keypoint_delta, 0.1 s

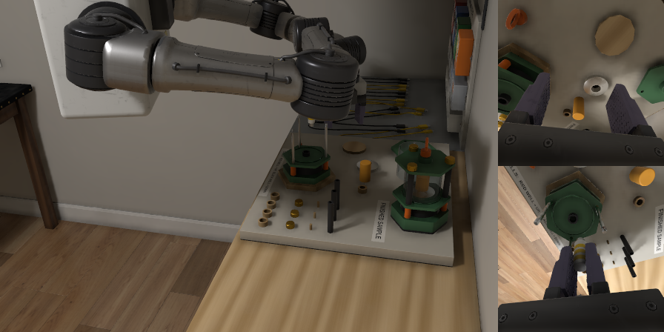R 115 514 1190, 0 100 -1, 89 0 -45, 14. L 207 590 1291, -1 100 0, 99 1 17, 70. Base. Camera 728, -3 48 88, 100 6 0

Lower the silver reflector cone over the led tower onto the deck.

R488542506513499495488499508 L530533473502499503504501495 B500500500
